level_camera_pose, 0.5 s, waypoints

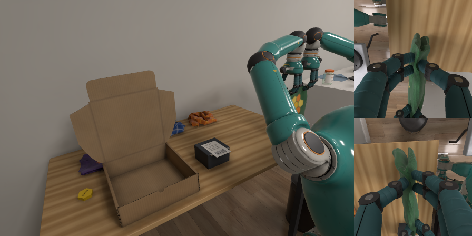R 612 305 981, 0 100 0, 47 0 -88, 2, tips 0 -14 146, 12 5 147, -12 5 147. L 506 308 923, 0 100 -1, -47 1 88, 2, tips 0 15 145, 12 -4 146, -12 -4 147. Base. Camera 1362, -3 39 92, 100 9 0
R653576495500600500547500412002t500500500i500500500m500500500 L626577481500600499453501588002t500500500i500500500m500500500 B500500500

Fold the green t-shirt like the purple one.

R653576495500600500547500412000t500529484i500478488m500477487 L626577481500600499453500588000t500472484i500521488m500523487
